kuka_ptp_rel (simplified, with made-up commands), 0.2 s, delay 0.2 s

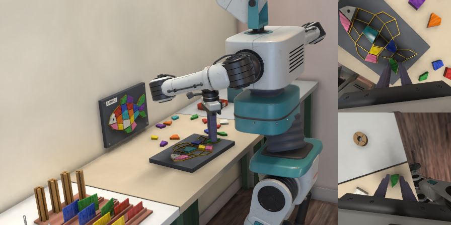R joints 82 100 -115 136 -114 66 -21, 234 -383 23, 1 0 -100, -89 47 -1, 37. L joints 75 0 -97 100 -106 85 -37, 309 -76 40, 0 0 -100, 67 -74 0, 26. Torso joints 386. Base. Camera -524 1591 751, 50 -81 -30, -86 -51 -8

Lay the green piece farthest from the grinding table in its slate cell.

R: PTP_REL {A1 0.00, A2 0.05, A3 0.04, A4 0.13, A5 0.01, A6 0.08, A7 0.05}
R: GRIP(21.4)
L: PTP_REL {A1 -0.01, A2 -0.08, A3 -0.09, A4 -0.06, A5 -0.05, A6 0.01, A7 0.07}
L: GRIP(41.3)
